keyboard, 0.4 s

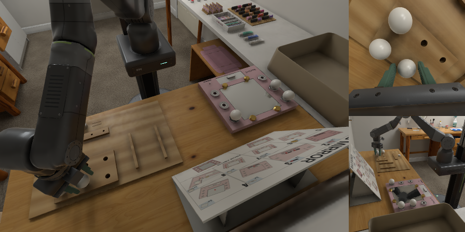R -289 501 132, 0 100 0, 42 0 91, 48. Base. Camera 553, -2 81 59, 100 3 0

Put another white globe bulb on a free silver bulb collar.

> x6
